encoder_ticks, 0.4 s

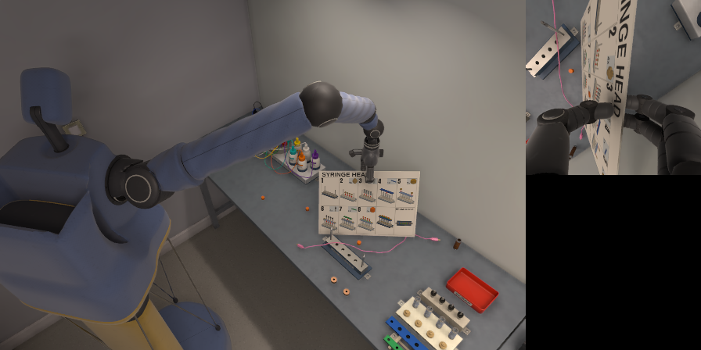R joints -31 119 -12 83 -46 28 93, 577 -904 242, -1 -1 -100, 99 13 -1, 4, tips 0 -10 158, 15 15 160, -15 16 159. Torso joints 829. Base. Camera -585 -845 1402, 67 24 -70, 23 -97 -10
1690,3399,1910,2995,1525,2370,3108,4,0,-10,158,15,15,160,-15,16,159,829,0,0,2048

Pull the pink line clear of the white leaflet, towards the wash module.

1692,3405,1905,3009,1541,2366,3106,0,0,-1,152,15,4,154,-15,9,156,829,0,0,2048
